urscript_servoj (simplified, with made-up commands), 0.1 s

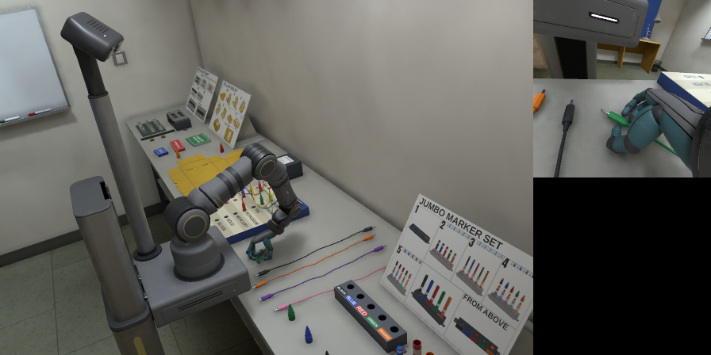R joints -7 65 19 92 0 69 -110, 284 132 -1, -32 -44 -84, -81 59 0, 13, tips 14 21 91, 14 58 91, 5 36 63. Torso joints 587. Base. Camera -111 -1135 981, 31 84 -45, 90 -41 -14
servoj([-0.1281, 1.1372, 0.3246, 1.6100, -0.0021, 1.2128, -1.9159])
rq_move(213)
set_thumb([0.014, 0.021, 0.091])
set_index([0.014, 0.058, 0.091])
set_middle([0.005, 0.036, 0.063])
set_torso([0.587])
set_base([0.000, 0.000, 0.0000])

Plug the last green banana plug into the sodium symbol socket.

rq_move(233)
set_thumb([0.014, 0.025, 0.091])
set_index([0.014, 0.053, 0.091])
set_middle([0.005, 0.037, 0.063])
